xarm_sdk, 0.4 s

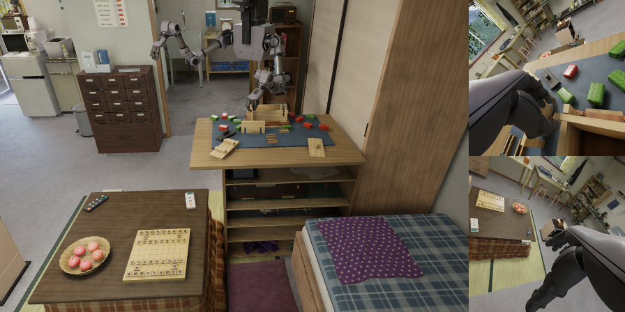R 593 -425 391, 0 0 -100, 100 0 0, 96, tips 15 -12 123, 26 105 124, 5 106 125, -16 106 122, -40 102 103. L 554 342 145, 1 -1 -100, -97 25 -2, 32, tips 15 -23 125, 23 -70 125, 5 -70 125, -11 -40 66, -27 -37 59. Base. Camera 2129 1309 914, -69 -49 -52, -57 82 -1
right.set_servo_cartesian([592.5, -424.6, 391.1, 180.0, 0.0, 90.0])
right.set_gripper_position(850)
right.move_thumb(15.0, -12.1, 123.1)
right.move_index(25.9, 105.4, 124.4)
right.move_middle(5.0, 106.3, 125.3)
right.move_ring(-16.1, 106.2, 121.7)
right.move_little(-39.7, 102.0, 103.2)
left.set_servo_cartesian([553.6, 342.3, 145.4, -179.1, -0.4, -104.7])
left.set_gripper_position(284)
left.move_thumb(15.0, -23.1, 124.5)
left.move_index(22.6, -70.1, 125.2)
left.move_middle(5.0, -70.3, 125.2)
left.move_ring(-11.3, -40.0, 66.0)
left.move_little(-27.0, -37.5, 59.4)
base.move(0.0, 0.0, 0.0)

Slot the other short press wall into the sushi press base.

right.set_servo_cartesian([592.6, -424.6, 391.2, 180.0, 0.0, 90.0])
left.set_servo_cartesian([579.2, 360.1, 146.5, -179.6, -0.2, -87.3])
left.move_thumb(15.1, -23.1, 124.5)
left.move_index(22.3, -70.2, 125.1)
left.move_ring(-11.4, -40.1, 65.6)
left.move_little(-26.9, -37.6, 58.9)
base.move(0.1, 0.2, 0.0)
